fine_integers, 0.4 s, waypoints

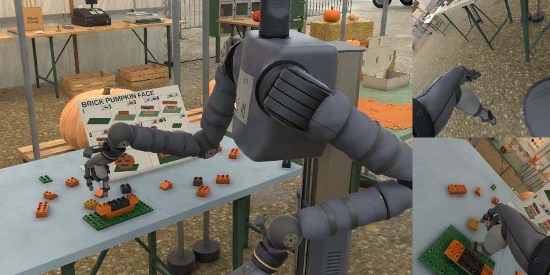R 494 -284 872, 0 1 -100, 64 -77 0, 33, tips 15 14 124, 15 79 125, 7 44 70, -10 41 61, -22 41 55. L 186 249 795, -6 -2 -100, -100 -6 6, 96, tips 15 12 123, 21 -106 124, 4 -106 125, -13 -107 122, -28 -104 102. Base. Camera 416 1112 1523, -17 -93 -34, -98 18 0
49441,-28417,87208,-29475,-10740,-61,3265,1460,1391,12393,1470,7921,12527,662,4392,6959,-995,4099,6063,-2213,4076,5496,18595,24935,79529,22511,-21095,-472,9600,1510,1199,12309,2107,-10566,12423,401,-10620,12530,-1251,-10690,12154,-2811,-10439,10221,0,0,0

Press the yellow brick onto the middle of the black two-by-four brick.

51135,-32115,84503,-28980,-12088,34,3270,1473,1317,12391,1474,7958,12523,662,4375,7401,-990,4061,6391,-2089,3914,5910,18579,24940,79532,22521,-21103,-486,9600,1510,1199,12309,2107,-10566,12423,401,-10620,12530,-1251,-10689,12154,-2811,-10439,10221,-7,-1,-3
